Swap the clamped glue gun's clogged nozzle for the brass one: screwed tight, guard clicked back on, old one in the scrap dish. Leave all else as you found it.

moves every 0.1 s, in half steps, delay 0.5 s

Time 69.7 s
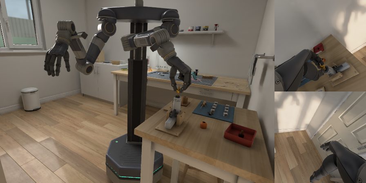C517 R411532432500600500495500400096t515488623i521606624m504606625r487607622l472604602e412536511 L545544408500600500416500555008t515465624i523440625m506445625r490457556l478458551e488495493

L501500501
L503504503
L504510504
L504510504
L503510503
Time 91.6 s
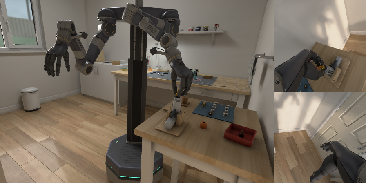C517 R411532432500600500495500400096t515488623i521606624m504606625r487607622l472604602e412537511 L545548408500600501452499588014t515467625i524438625m506439625r490460566l479461560e491459484

L503500503499532501500t503475492i498508496m499511495r500500497
L503500503500548503500t503477492r500500497l501500497
L504500501500550500500t502481493r500500497
L504500501500550500500t500484494i499507497m501508496r500500497l501499497e523426469
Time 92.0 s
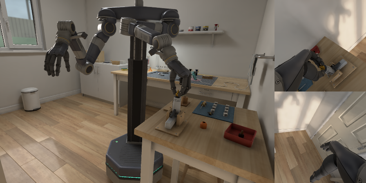C517 R411532432500600500495500400096t515488623i521606624m504606625r487607622l472604602e412536511 L545548408500600500422500563013t514469624i524442626m506440626r490460566l479461560e486478490

L504500501500548500500t499483494i498508498r500500497
L504500501500552500500t499484494i498507498m500507497r500500497l500500498
L501500501500560500500t499482494m499508497r500499497l500500498
L503500500499566499500t499480492i499509496m499509496l500500498
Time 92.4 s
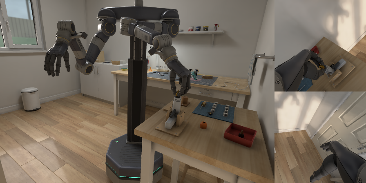C517 R411532432500600500495500400096t515488623i521606624m504606625r487607622l472604602e412536511 L545548408500600501433499575009t516465624i524442625m505441625r490460563l479461557e487472489

L503498500497570500500t499477491i498510496m500511495r500499498l500499498e520534464
L503498500499580501500
L503500500500586500500r499499499l500499499e552528439
Re500500500 L503500500500586500500l500499499
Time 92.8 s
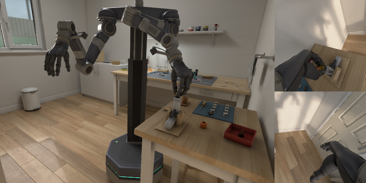C517 R411532432500600500495500400096t515488623i521606624m504606625r487607622l472604602e412537511 L545548408500600501465499594009t516466624i523442625m506441625r490460560l479460554e491461483

L501498501500584500500
L501498501501584501500t500476490m500509495r500498499
L501500501501588501500e559526454
Re499500499 L500500500501594501500
